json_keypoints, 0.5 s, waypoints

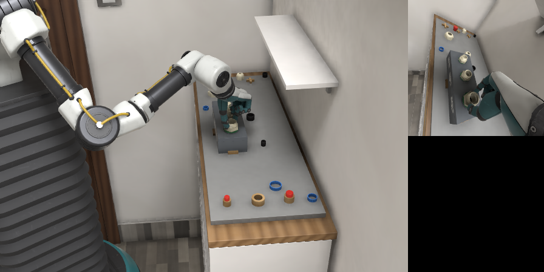R 488 -394 97, 1 -1 -100, 94 35 0, 17, tips 15 25 124, 15 69 126, 7 43 74, -10 40 66, -22 39 59. Base. Camera -231 -1314 796, 47 70 -54, 81 -58 -3
{"arm": {"points": [487.5, -392.6, 217.0, 471.0, -400.2, 96.9, 505.3, -387.3, 97.0], "thumb": [15.4, 24.7, 124.3], "index": [14.8, 69.4, 125.5], "middle": [6.6, 43.1, 73.7], "ring": [-10.3, 39.9, 66.1], "little": [-21.8, 38.8, 59.0]}, "base": [0.0, 0.0, 0.000]}

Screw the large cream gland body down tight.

{"arm": {"points": [488.0, -394.5, 217.2, 479.1, -390.1, 97.2, 497.4, -398.2, 97.2], "thumb": [16.7, 42.6, 119.8], "index": [16.9, 52.2, 120.5], "middle": [6.7, 43.2, 68.1], "ring": [-10.3, 39.9, 61.3], "little": [-20.6, 40.1, 55.5]}, "base": [0.2, 0.0, 0.000]}
